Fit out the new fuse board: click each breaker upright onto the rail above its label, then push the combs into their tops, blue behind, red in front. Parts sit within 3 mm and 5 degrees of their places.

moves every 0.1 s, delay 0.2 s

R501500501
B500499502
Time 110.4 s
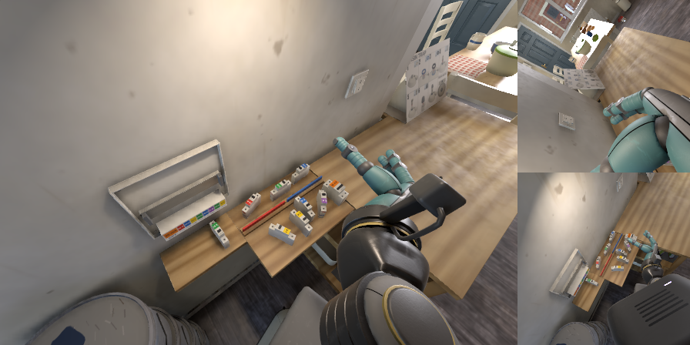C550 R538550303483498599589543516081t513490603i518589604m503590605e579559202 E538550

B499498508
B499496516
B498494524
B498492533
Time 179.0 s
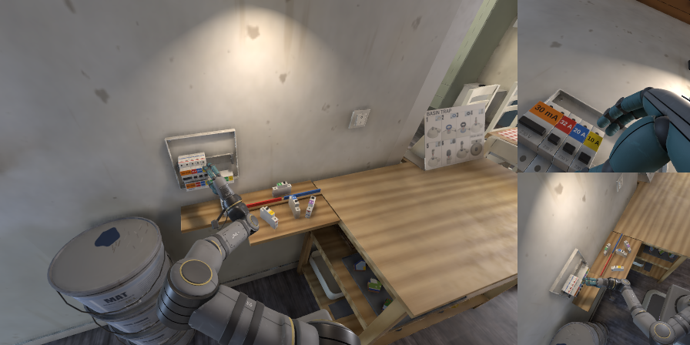C539 R460613389435518574493402517064t512500605i517578606m503577606e471593288 E483538

R524516498476499492500m500504500
R521520501476499492500t500499500i500501500
R518523503476499492500
R515525505476499491500e505493504
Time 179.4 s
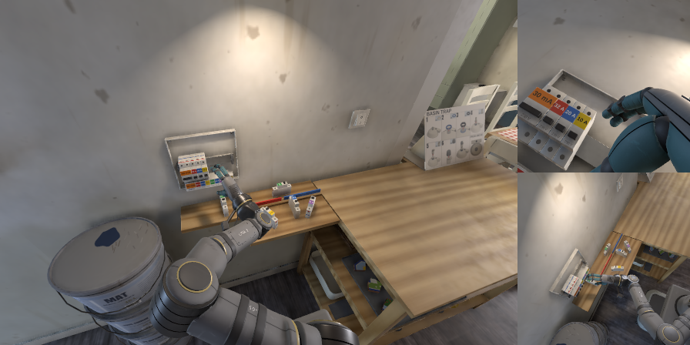C539 R467619387436541565484410541081t512492604i517586605m503586605e473587286 E483538

R513527506476500491500e505495506
R511528507476500491500e504497507
R509529508476501491500
R507529509476501491500
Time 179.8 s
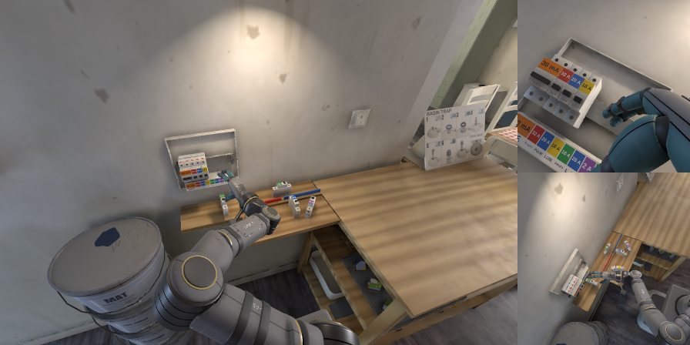C539 R471626388440559553477423560081t512493604i517586605m503586605e475585288 E483538

R505528510476501491500
R503526510476501491500e506499513
R502524511476501491500e506500514
R499521511476501491500e506501514
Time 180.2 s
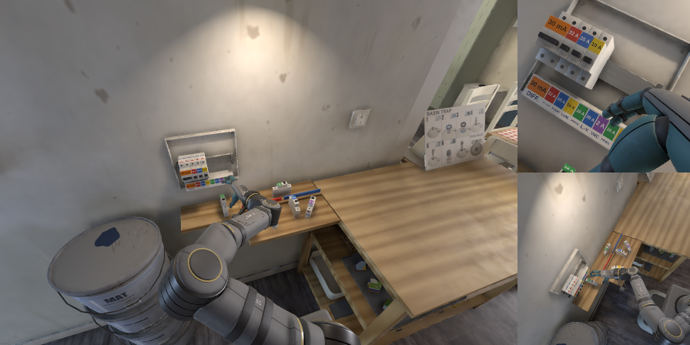C539 R473637391447578534471446579080t512493604i517586605m503586605e476584292 E483538

R498518510478501492500e506501515
R498511507484501494500
R500506504
R500502502496500498500
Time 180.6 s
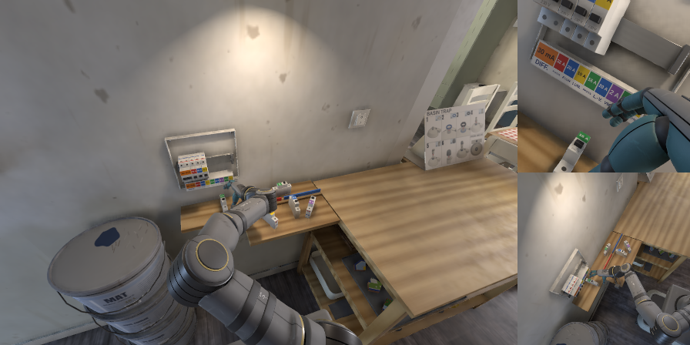C539 R473643393455588514468469589080t512493604i517586605m503586605e478584296 E483538

hold
hold
hold
R495507505
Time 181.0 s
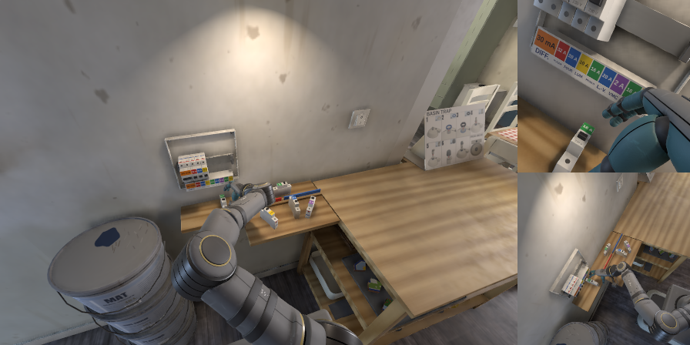C539 R473644393456589511467472590080t512493604i517586605m503586605e478584297 E483538

R490514509
R486520513
R486520513
R488519511
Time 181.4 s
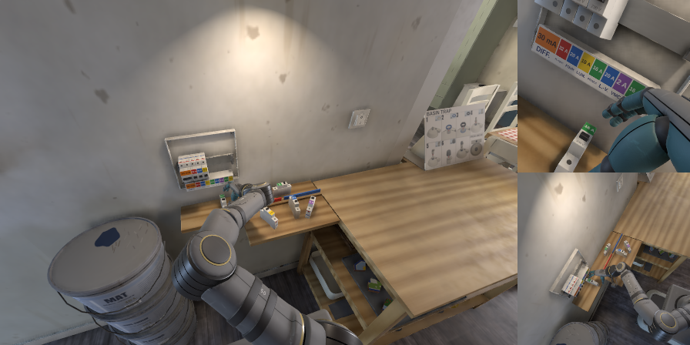C539 R471647395456589511467473590080t512493604i517586605m503586605e478587298 E483538

R488516509m500503499
R490515509m500505499
R495510504
Rm500501500
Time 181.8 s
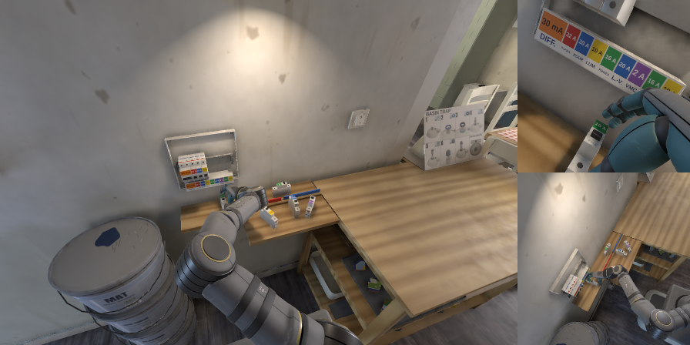C539 R467653398456589512467472590081t512493604i517586605m503586605e478590300 E483538

hold
Rm500499500
Rt500503500i500496500m500497500
Rt500505500i500494500m500495500
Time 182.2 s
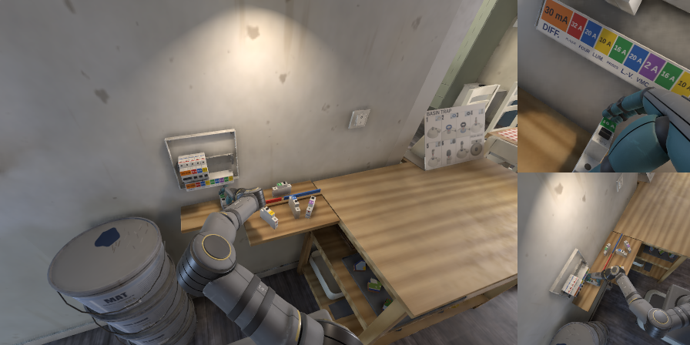C539 R466654398456589511467472590081t512493604i517586605m503587605e478591301 E483538

Rt500505500i500495500m500495500
Rt500505500i500495500m500495500
Rt500505500i500494500m500495500
Rt500505500i500494500m500495500
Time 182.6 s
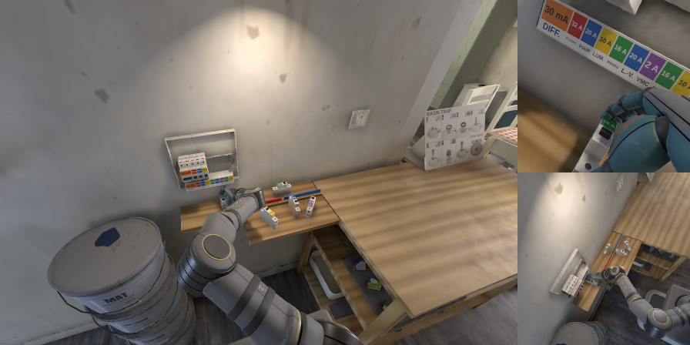C539 R466654398456589511467472590070t513498604i517580605m503582605e478591301 E483538

Rt500499500i501500500m500495500
Ri500501500m500495500
Rm500495500
Rt500505501i500497501m501500500
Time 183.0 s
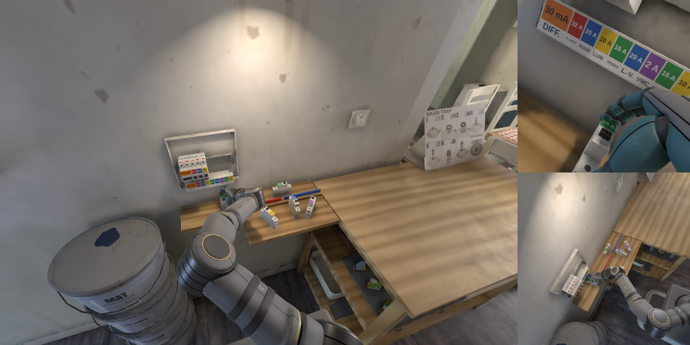C539 R466654398456589511467472590066t513499604i518578605m503576605e478591301 E483538

Rt500510501i500494501m500500499
Rt500514501i500491501m500498500
Ri500492500m500496500
R501498499
R502497498e498501497
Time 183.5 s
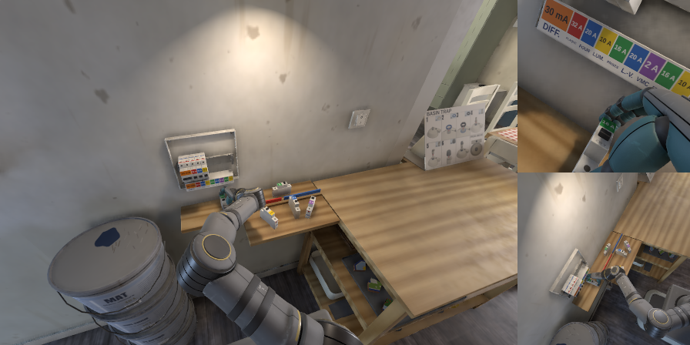C539 R466654398456589511467473590063t513500605i518576606m503575605e478591301 E483538

R503497494
R504497491
R504499488
R505500488
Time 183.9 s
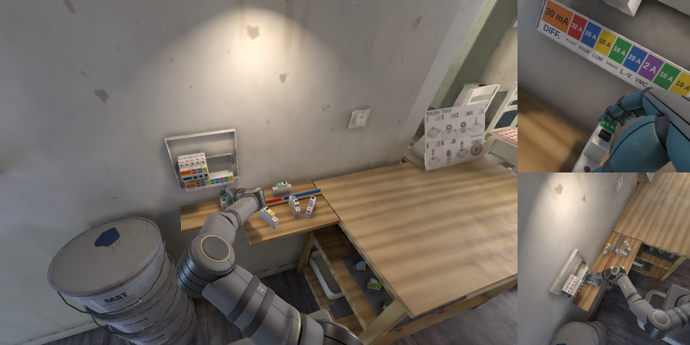C539 R466653397456589511467472590063t512500605i518576605m504575605e477591300 E483538

R504501490
R503501494
R502501497
hold
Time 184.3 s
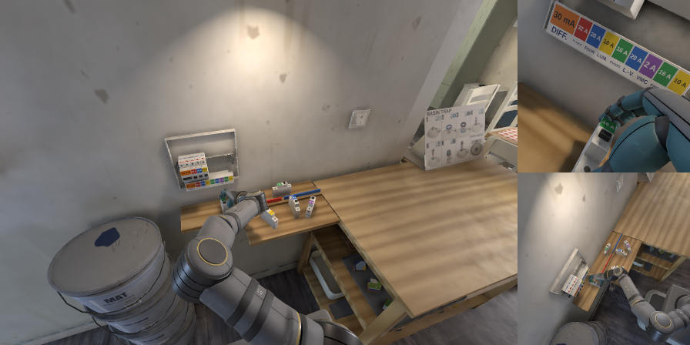C539 R467654393456589511467472590063t512500605i518576605m504575605e476589298 E483538

hold
R501500500
Rt502512500
hold
hold
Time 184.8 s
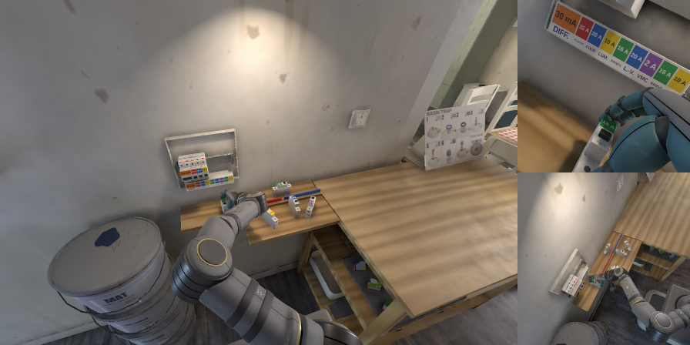C539 R468654393456589511467472590063t512500605i518576605m504575605e476589298 E483538

R500500502498500500500
R500501503496500499500t500509501i500495501m500498500
R500501503496500499500t500503500i500498500m500499500
R501501502497500499500t500499500i500501500m500501500
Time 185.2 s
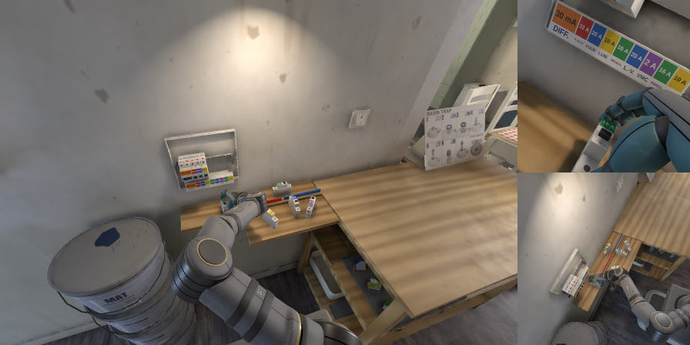C539 R468654393456589511467473591063t513500604i518576605m504575605e477589298 E483538

Rt500499500i500501500m500502500
Rt500498500i500502500m500503500
Rt500498500i500502500m500503500
Rt500496500i500505500m499508500
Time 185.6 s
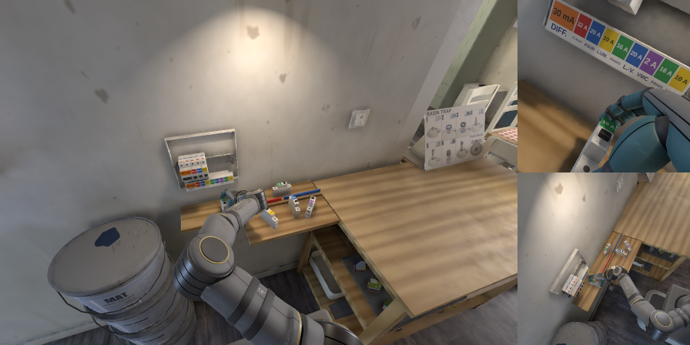C539 R468654394457590508467476591066t513498604i518578605m504576605e477589299 E483538

Rt500498500i500505500m499509500
Rm499509500
Rm499504500
R500498500499500500500m500499500
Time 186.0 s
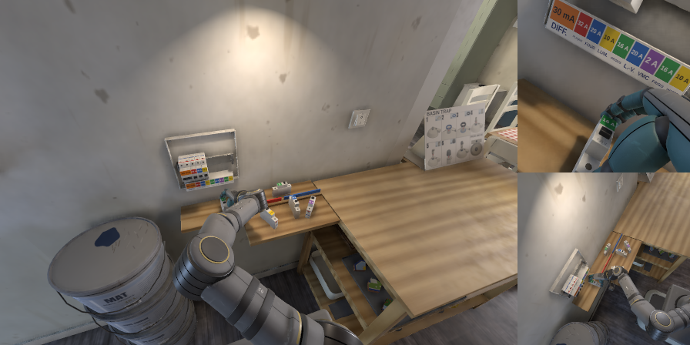C539 R468655394457590508467476591076t513495604i518583605m504584605e477589299 E483538

R500494500494499500500
R501489501489498499500t500501500i500499500m500497500
R502487503487498500500
R503488506488498500500t500503500i500498500m500497500
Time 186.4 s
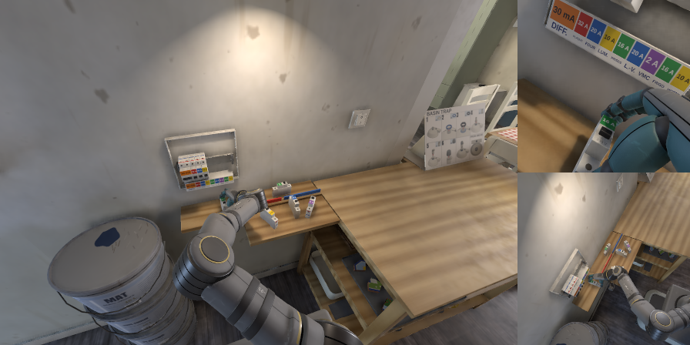C539 R467654394457590505466479592076t513495604i518584605m503585605e478588300 E483538

R502492508492499500500m500499500
R501496508t500507501i500496501m500497501
R500499506498500500500t499502500i500497500m500496500
Rt500504500m500498500
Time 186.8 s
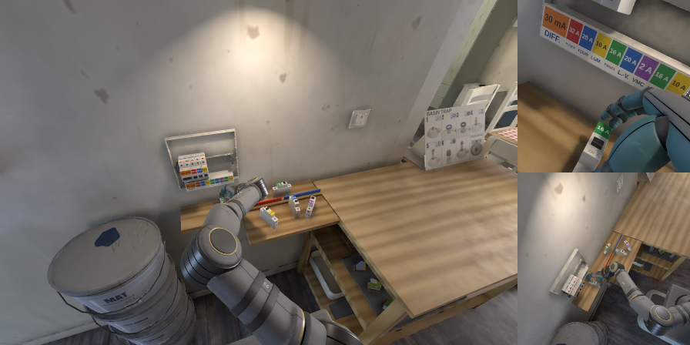C539 R468651395458590494465490593071t513498604i518581605m503582605e481587303 E483538

Rt500499500i500501500m500499500
R501499501t500502500i499500500m500499500
Rt500506500i500496500m500497500
Rt500503500i500497500m500495500
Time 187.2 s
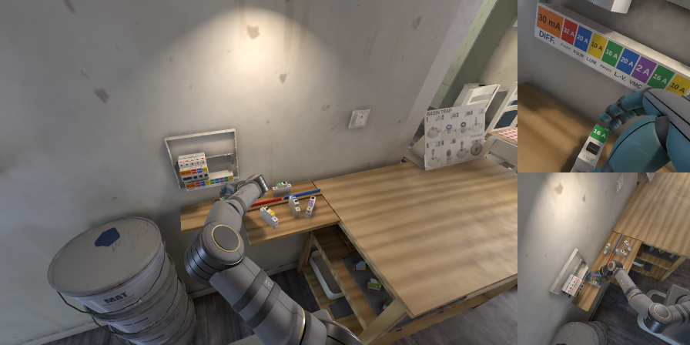C539 R467651396458590493465491593064t513502605i518579606m503579605e481587304 E483538

Ri500497500
Rt500502500i500499500m500499500
Rt500507500i500496500m500499500
Rt500499500i500501500
Ri500500499
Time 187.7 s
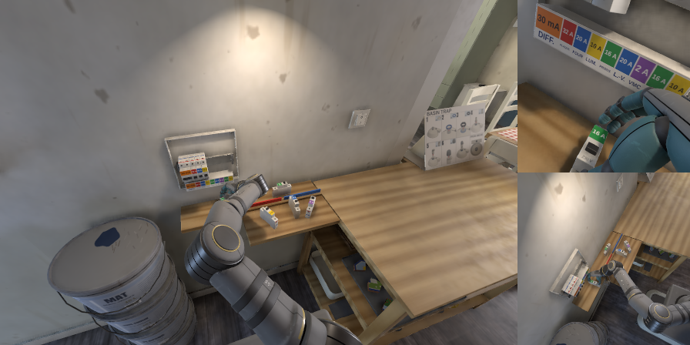C539 R468650396458590493465491593057t513506605i518575606m503575605e481587304 E483538

Ri500501500
hold
hold
hold
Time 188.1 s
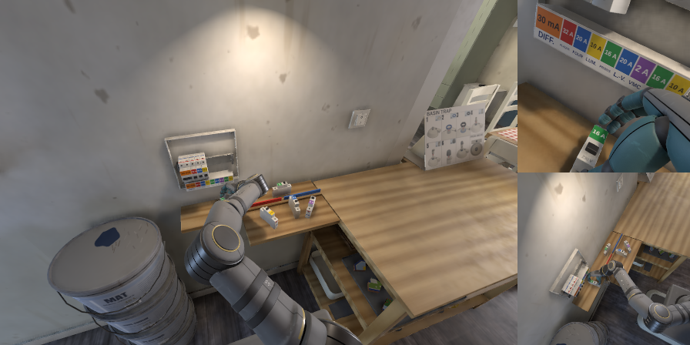C539 R468650396458590493465491593058t513504605i518575606m503574605e481587304 E483538

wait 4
R500502501500499500500
R498505501t500502500i500499500m500498500e498506502
R497506501t500501500i500501500m500499500
R497504500500499500500t500506500i500497500m500498500
R499502500t500501500
R500501500t500504500i500498500m500498500
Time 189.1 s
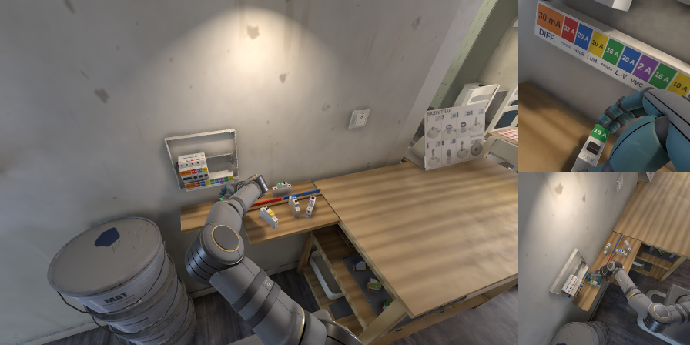C539 R467652396458590492464491593056t513505605i518575606m503573605e481589304 E483538

Rt500510500i500495500m500496500
hold
Rt500512498i500493499m500495499
Rt500512498i500492499m500493499
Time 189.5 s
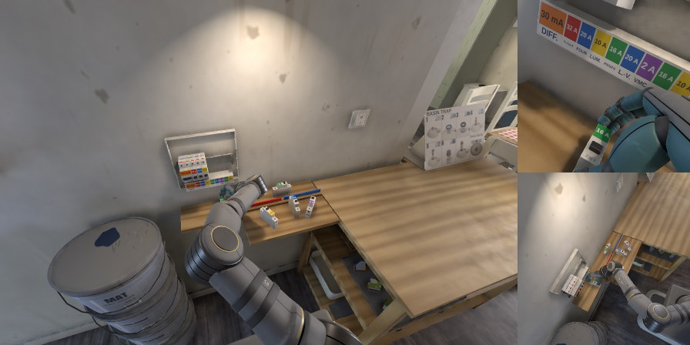C539 R467652396458590492463491593047t514511605i518570606m503570605e481589305 E483538

Rt500512498i500491499m500492499
R501499499501500501500i500491499m500492499
R502495495507502503500t500512498
R502489490515503505500m500494499
R503485485521504507500t500513498e490487471
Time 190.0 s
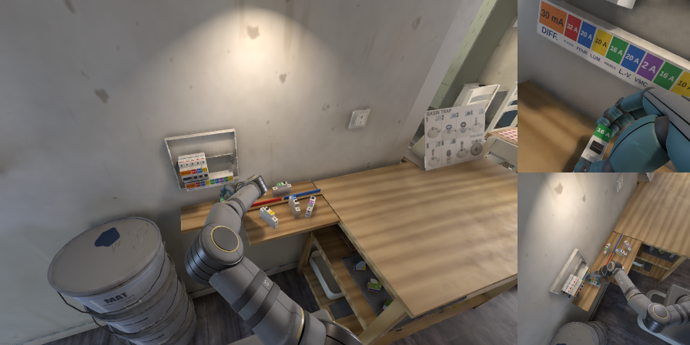C539 R467652396458590492463491593040t514514604i518567605m503567605e481589304 E483538

R504482483524505508500e488489468
R506481482525505508500e488494469
R506480483524505507500e489496470
R505485487518504505500e492499479
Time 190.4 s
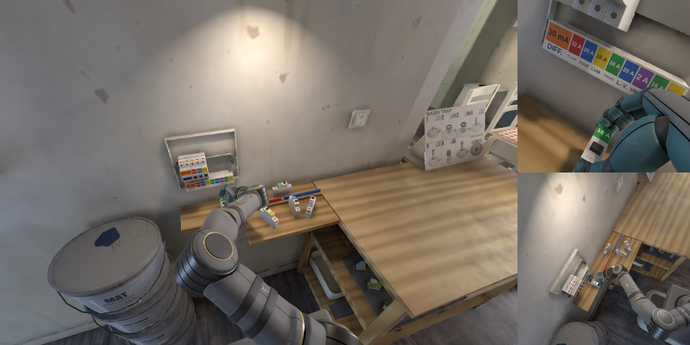C539 R467648392451586513469469590040t514514605i518567605m503567605e477585295 E483538

hold
R502495497
hold
R501499500
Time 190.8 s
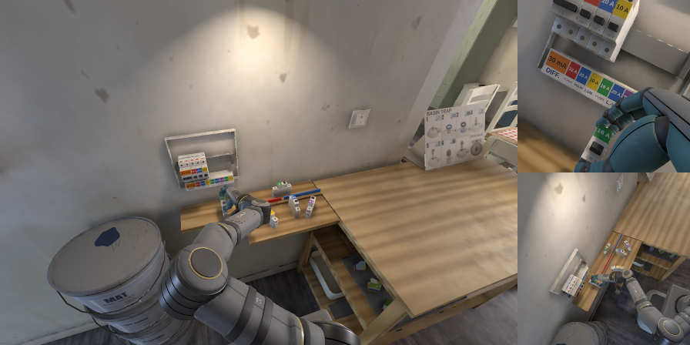C539 R468643389448580530474451583040t514514605i518567605m503567605e475585290 E483538

hold
R501499500501500501500
R502492495507501503500
R503485489515503505500
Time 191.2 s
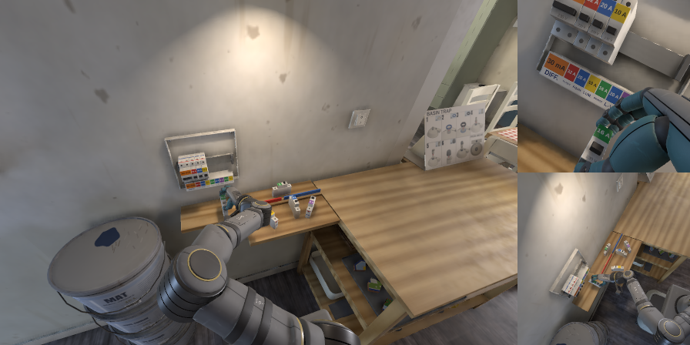C539 R468643389447579531475450583040t514514605i518567605m503567605e475585290 E483538

R504478485521504506500e491506478
R505474483525504507500e489509477
R506472484526504506500
R506470485526503507500
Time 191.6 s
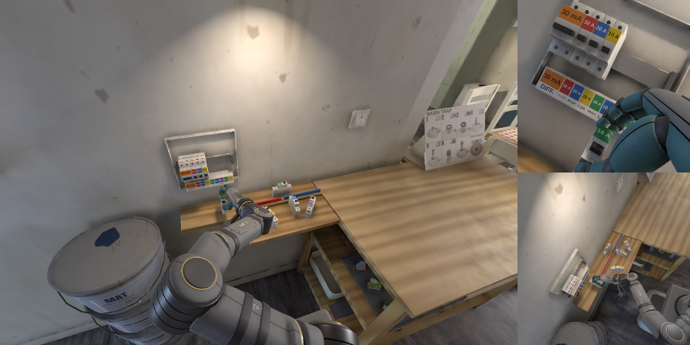C539 R469637386444569546480435574040t514514605i518567605m503567605e473586284 E483538

R505470486526503506500
R504469487526502507500
R502470488527501506500e493514493
R501470489527500506500
